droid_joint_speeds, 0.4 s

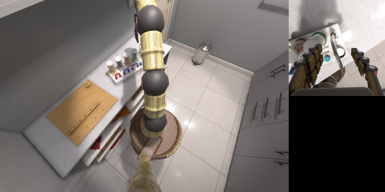R joints 50 31 14 58 0 76 -14, 496 -551 241, 0 0 -100, -59 -81 0, 67. Torso joints 174. Base. Camera 13 132 795, 25 -37 -89, -83 -55 0

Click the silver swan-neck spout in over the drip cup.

[0.26, -0.43, 0.17, 0.46, 0.00, -0.20, -0.27, 0.06, 0.000, 0.000, 0.000, 0.000]
